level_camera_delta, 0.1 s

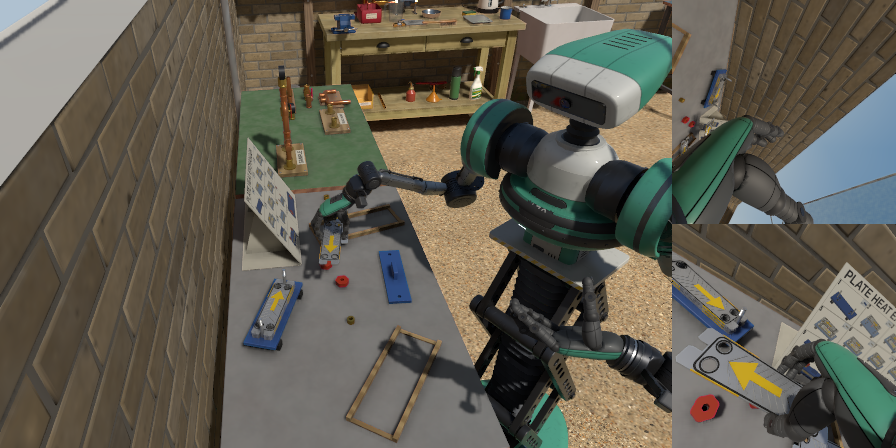R -31 890 1190, -2 100 -2, -100 -2 7, 51, tips 15 13 124, 24 79 125, 7 79 125, -10 43 56, -22 42 51. L 337 580 596, -45 -77 46, 84 -54 -8, 96, tips 15 12 123, 21 -106 124, 4 -106 125, -13 -107 122, -28 -104 102. Base. Camera 1028, -1 58 81, 100 2 0

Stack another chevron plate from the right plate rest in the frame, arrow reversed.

R464500457499504500485t501517498i499492499m500492499r500500500l500500500 L500500500 B500500500
